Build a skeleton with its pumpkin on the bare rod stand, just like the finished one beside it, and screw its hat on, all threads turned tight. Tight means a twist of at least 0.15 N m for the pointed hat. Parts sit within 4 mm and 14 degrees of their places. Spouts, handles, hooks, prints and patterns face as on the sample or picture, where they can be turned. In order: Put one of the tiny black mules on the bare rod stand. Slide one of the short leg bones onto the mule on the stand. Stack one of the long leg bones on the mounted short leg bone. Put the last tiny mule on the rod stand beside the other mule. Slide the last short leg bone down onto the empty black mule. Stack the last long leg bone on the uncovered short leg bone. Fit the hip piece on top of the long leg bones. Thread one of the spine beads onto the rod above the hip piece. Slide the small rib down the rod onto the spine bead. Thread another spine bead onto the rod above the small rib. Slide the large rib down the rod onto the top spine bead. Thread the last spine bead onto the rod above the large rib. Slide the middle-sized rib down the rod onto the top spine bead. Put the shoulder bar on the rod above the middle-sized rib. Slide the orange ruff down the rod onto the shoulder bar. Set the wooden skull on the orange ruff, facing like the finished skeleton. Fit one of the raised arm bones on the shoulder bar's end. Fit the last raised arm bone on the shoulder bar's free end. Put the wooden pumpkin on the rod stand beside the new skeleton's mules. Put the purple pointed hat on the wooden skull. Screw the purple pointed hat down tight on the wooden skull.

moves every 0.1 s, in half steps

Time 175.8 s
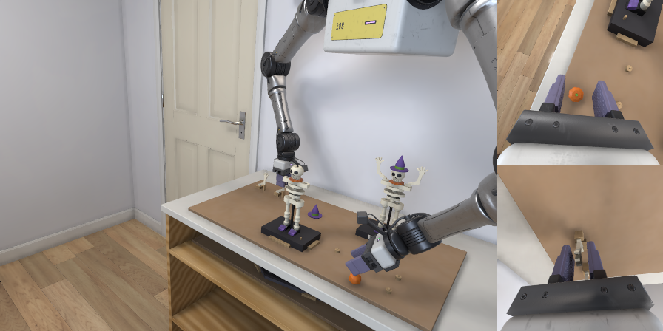C518 R540625564498600502435500424024e527507599 L573624430438570535548500587047e610530362

R500526498
R498520500
R500516500
hold
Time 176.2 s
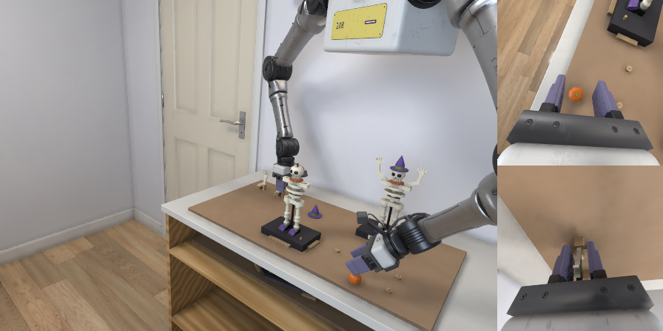C518 R541630564498600502435500424024e528511597 L573624430438570535548500587047e610529362

R500502500
R498500500500500500476
hold
hold
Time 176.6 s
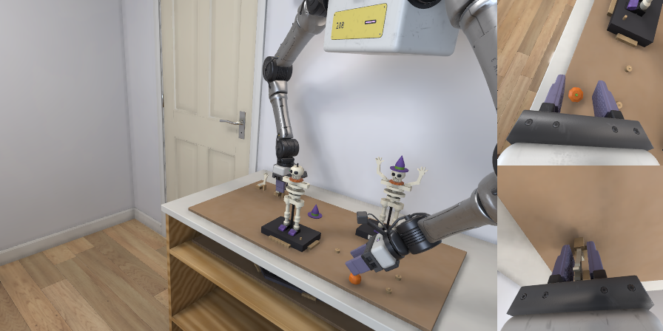C518 R540630564498600502435500424024e528511597 L573624430438570535548500588047e610529362

hold
hold
hold
hold
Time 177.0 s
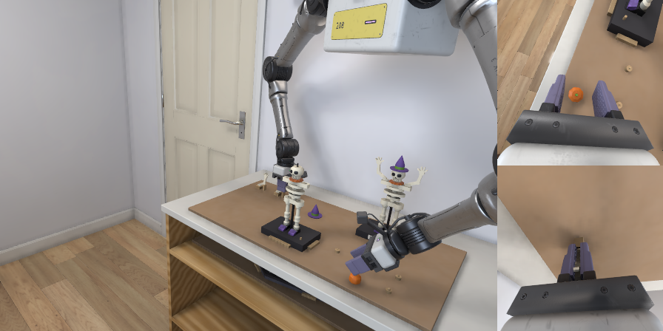C518 R540630564498600502435500424006e528511597 L573624430438570535548500588047e610529362

hold
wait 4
R500490500
R500478500
R500468500
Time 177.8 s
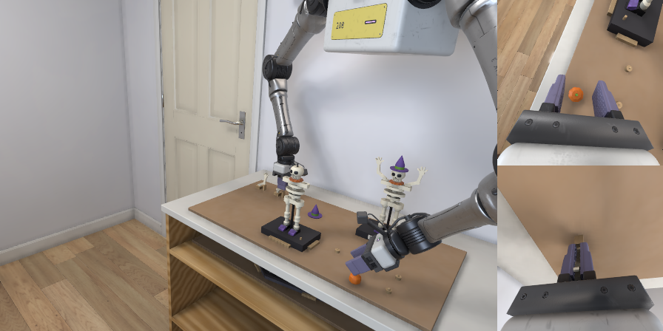C518 R540627564498600502435500424006e528509598 L573624430438570535548500587047e610529362

R502460500
R509454495
R519450486
R538452465e503488510
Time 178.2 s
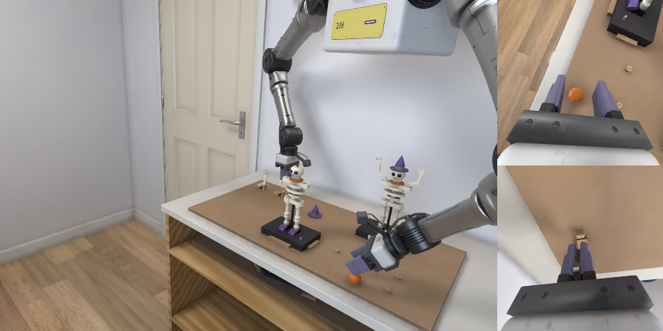C518 R542618562498600502435500424006e528503602 L573624430438570535548500587047e610529362

R556456447e508504501
R563460434e515518494
R565462430e521528488
R562464425500500498500e522536481
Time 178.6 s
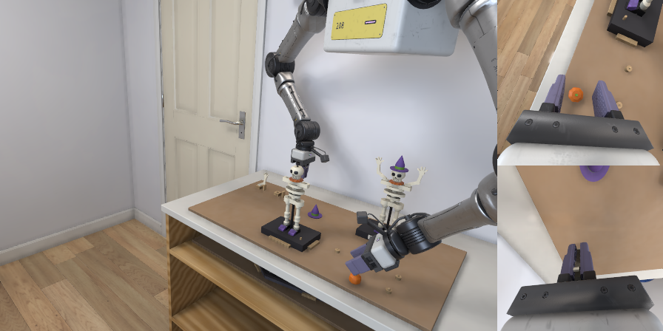C518 R557608547498600502435500424006e531506601 L573624430438570535548500588047e610530362

R557464421e522540477
R549462418e521544471
R540460413498500500500e518548466
R530458410498500498500e516550460
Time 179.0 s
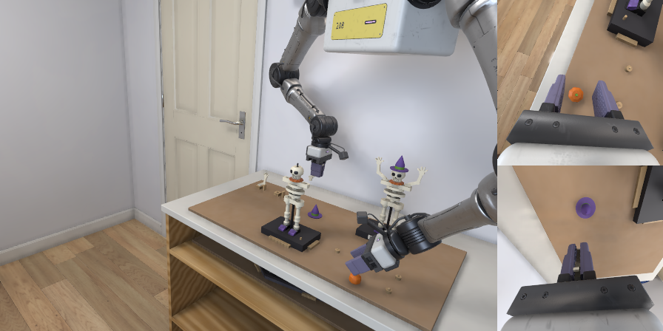C518 R567599529499600501435500424006e535516595 L573624430438570535548500587047e610529362

R520456409e513552454
R506454407e508552449
R493454406e503550441
R481456407e495548436
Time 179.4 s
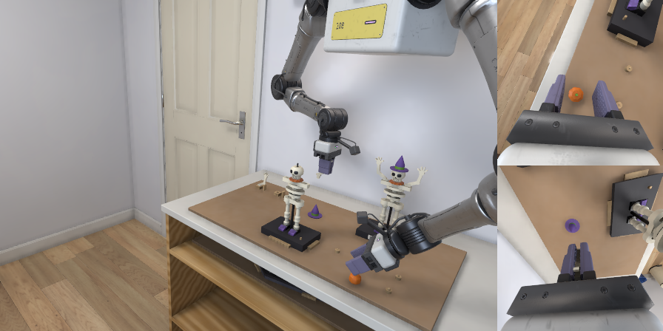C518 R568589509499600501434500424006e537527584 L573624430438570535548500588047e610530362

R474456410498498498500
R466456413
R458458414
R452462415e475534422
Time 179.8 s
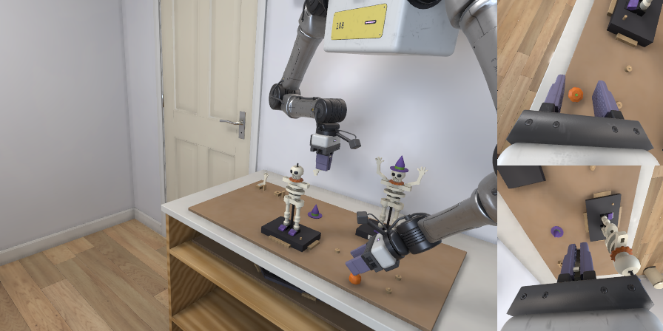C518 R560580489500600500435500424006e535536569 L573624430438570535548500588047e610530362

R451468421e469526423
R456482434e473518437
R464498450
R479514470
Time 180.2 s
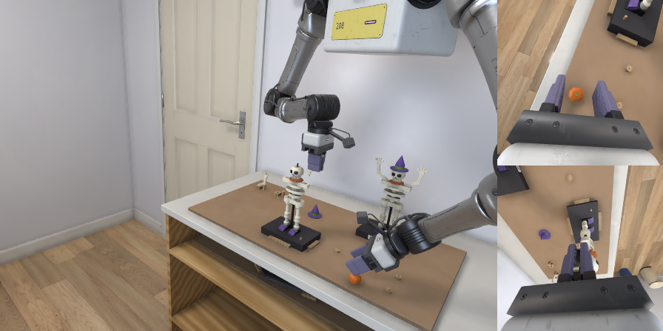C518 R551577476500600500435500424006e530540555 L573624430438570534548500588047e610530362

R490522487
R498516498
R498506500
hold
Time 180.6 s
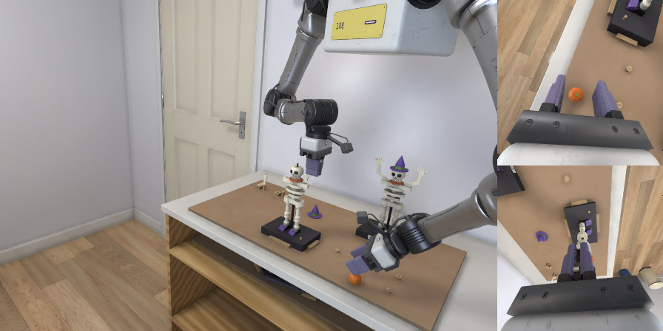C518 R551580475500600500435500424006e530541554 L573624430438570535548500588047e610530362

hold
hold
R500504500
R500510500
R500512500
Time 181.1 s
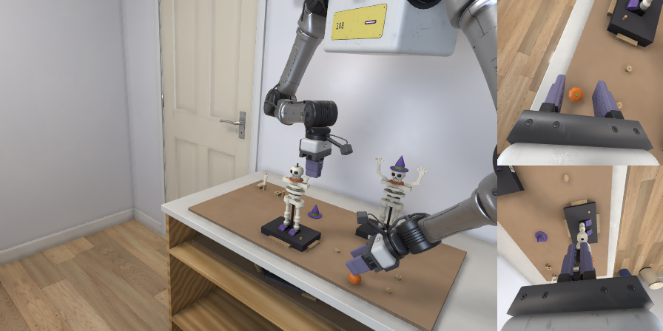C518 R551581475500600500435500424006e530541554 L573624430438570535548500587047e610530362

R500510500
R502508500502500502500
R502508498505500507500
R504508498507500509500
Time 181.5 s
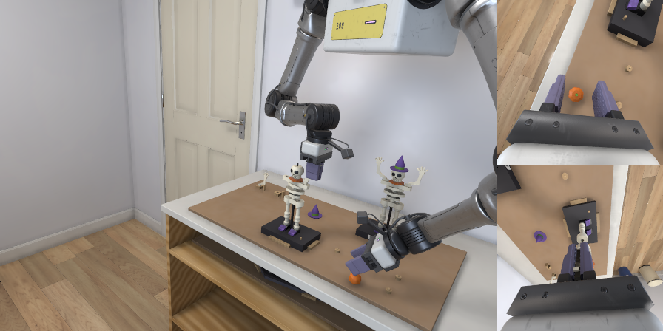C518 R551583475498600502435500424006e530541553 L573624430438570535548500588047e610530362

R502510498509500509500
R502512498507500505500
R500514500502502504500
R498514502
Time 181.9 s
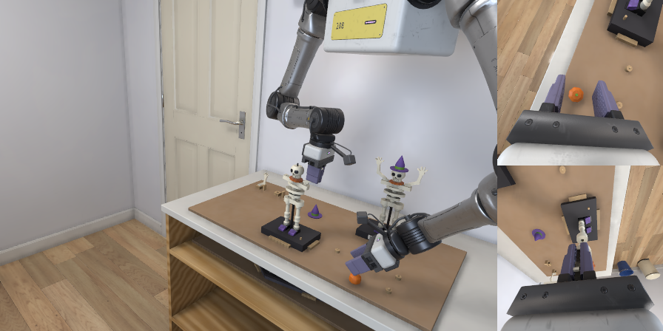C518 R551585475492600506435500424006e532542550 L573624430438570535548500588047e610530362

R498514502500500500500e494498499
R498514502
R498512502
R498512502
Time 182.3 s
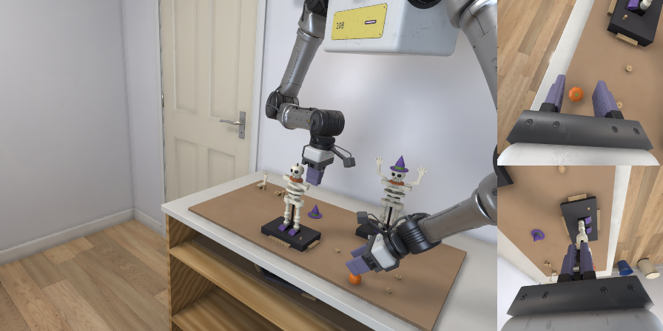C518 R551586475492599507435500424006e531542550 L573624430438570535548500588047e610529362

hold
hold
R498502502495500494500
R498496502493500491500
R498492502491500489500
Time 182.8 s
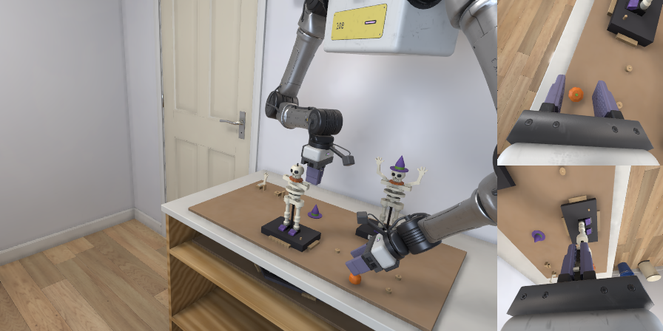C518 R551586475495600504435500424006e531542552 L573624430438570535548500587047e610530362

R498492502491500489500
R498494502493500493500
hold
hold
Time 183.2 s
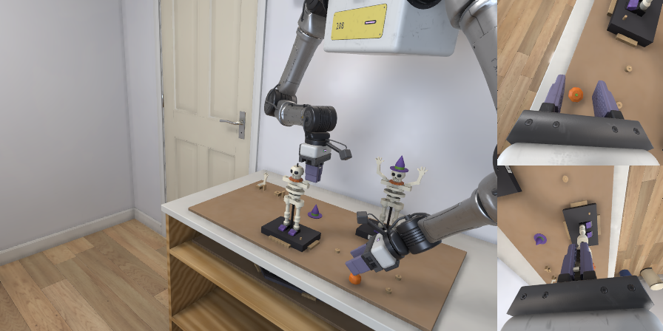C518 R551585475500600499435500424006e530541555 L573624430438570535548500588047e610530362

R500500500500500500510
hold
hold
hold
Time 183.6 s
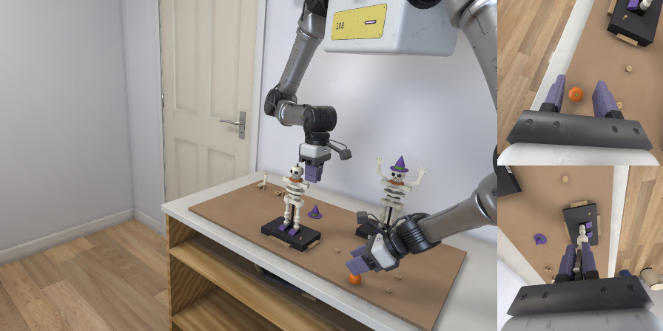C518 R551585475500600499435500424015e530541555 L573624430438570535548500587047e610530362

hold
hold
hold
R507498493
R516494484
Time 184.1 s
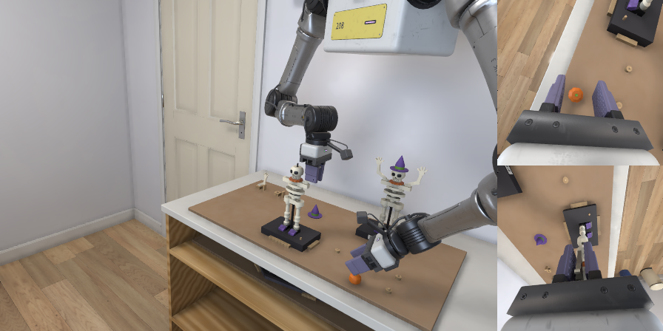C518 R552584474500600500435500424016e530541554 L573624430438570535548500587047e610530362

R528492477
R537490470e516514462
R544488463
R546486463
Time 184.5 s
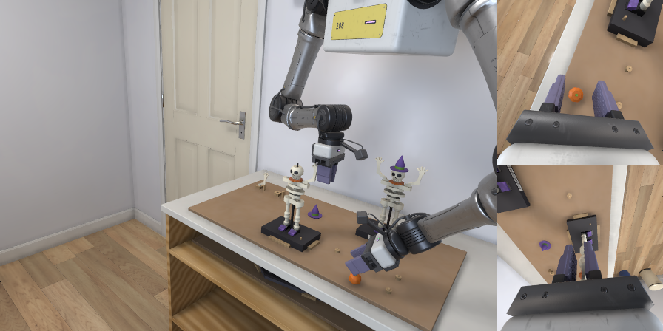C518 R558582469500600499435500424016e534544546 L573624430438570535548500588047e610530362

R539490490
R527498521
R512506557e500488552
R503512582e491478580
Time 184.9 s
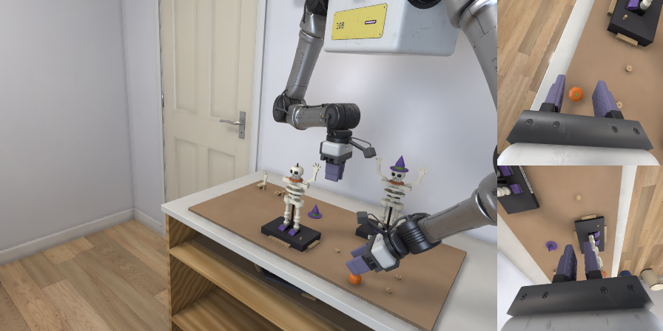C518 R565582474500600499435500424016e538544549 L573624430438570535548500587047e610530362

R495514599e487466596
R492516604502500500508e485456600
R486516604e483448601
R481516603e481442597
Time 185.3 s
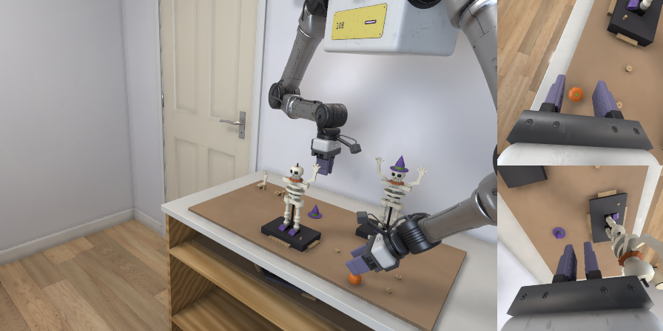C518 R563585494500600500435500424016e535535571 L573624430438570535548500587047e610529362

R477516603500500502500e480436593
R475518601e482430587
R473518600e483426578
R469520598e484422572
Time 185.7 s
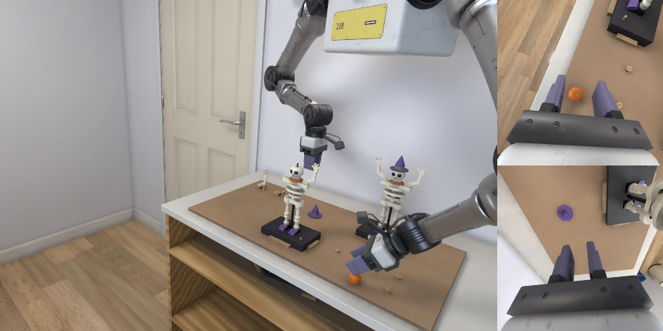C518 R557589519500600500435500424024e530520590 L573624430438570535548500587047e610530362

R465522599e483422562
R463524597502502502500e484426554
R458526593
R456528592
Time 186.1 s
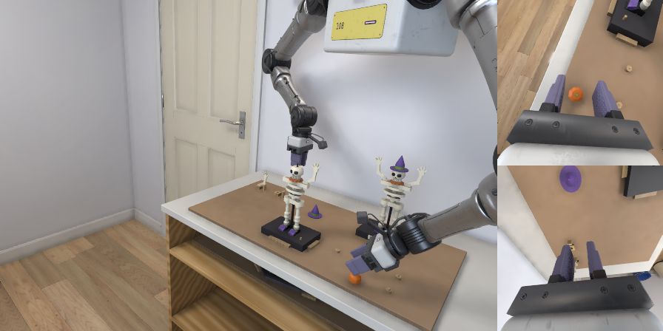C518 R548595540499600501434500425024e527504602 L573624430438570535548500587047e610530362

R454534590
R454538588
R451540582
R449542580
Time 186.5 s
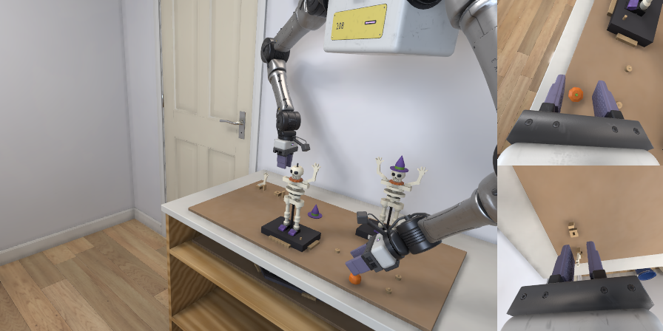C518 R539602556499600501434500425024e526494607 L573624430438570535548500587047e610530362

R447546579502500502500e486486502
R448548576
R448548570
R453546564
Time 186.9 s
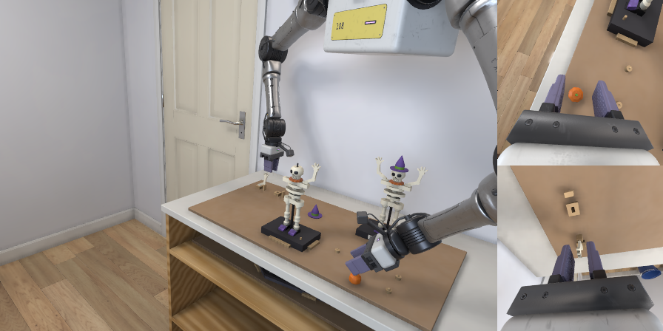C518 R527612573498600502434500425024e523492607 L573624430438570535548500588047e610530362

R463534548
R477522531
R490512515
hold
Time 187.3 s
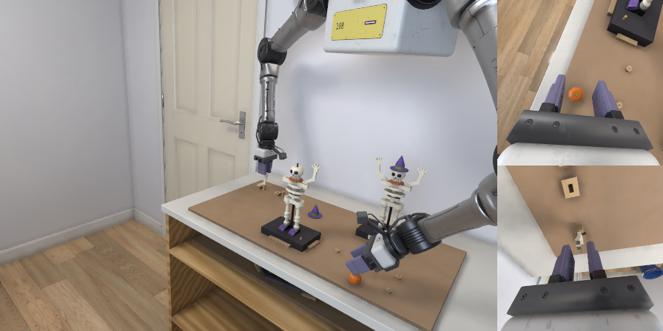C518 R521618580498600502434500425024e522494605 L573624430438570535548500588047e610530362

hold
hold
hold
R502516498
R502532498
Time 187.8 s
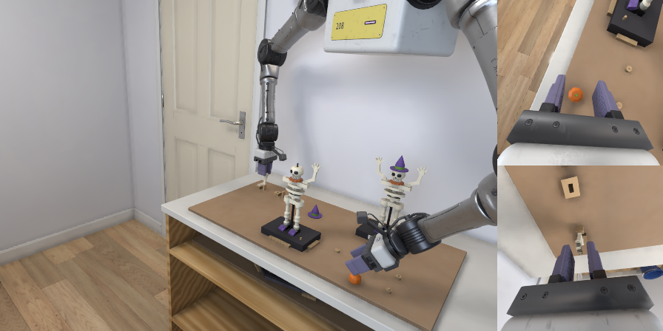C518 R522620580498600502434500425024e523495605 L573624430438570535548500587047e610530362

R502538496
R502536498
R502532500
R500526500
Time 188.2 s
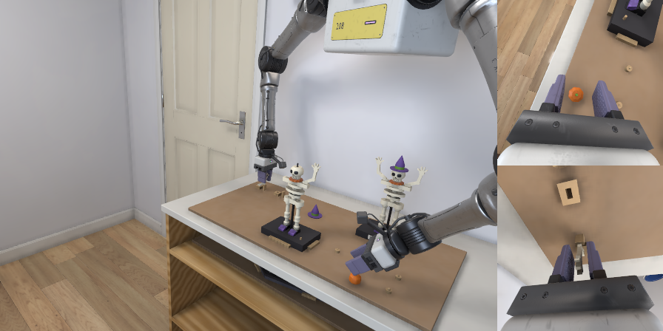C518 R522628580498600502434500425024e523502601 L573624430438570535548500588047e610530362

R500520500e496516486
R500514500
R500508500
hold
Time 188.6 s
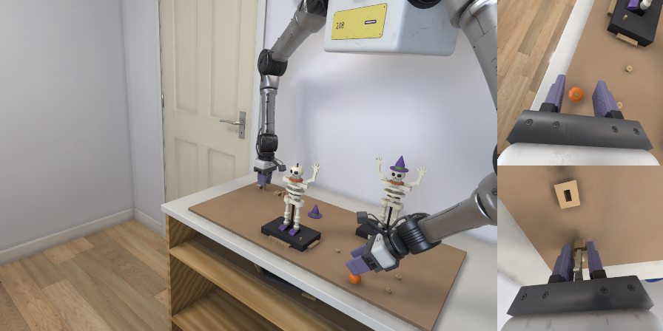C518 R522630580498600502434500425024e523505599 L573624430438570535548500587047e610529362

hold
R500500500500500500476
hold
hold
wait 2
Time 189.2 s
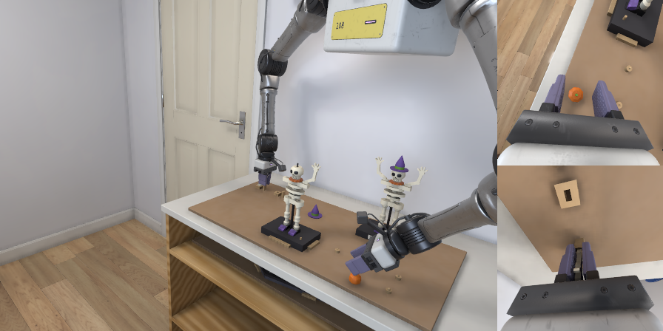C518 R522630580498600502434500425011e523505599 L573624430438570535548500587047e610529362

hold
hold
hold
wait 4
R498490500
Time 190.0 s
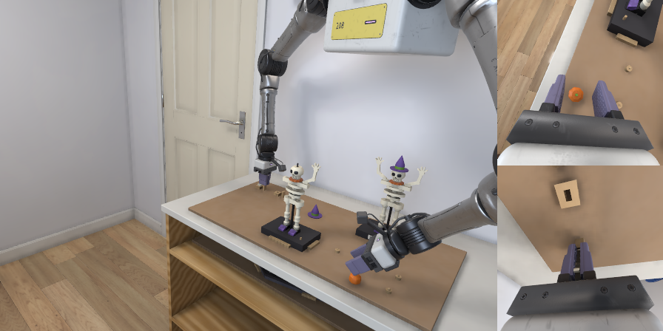C518 R522630580498600502434500425006e523505599 L573624430438570535548500587047e610529362

R500478500
R500464502
R500458500500498500500
R499456494500492500500
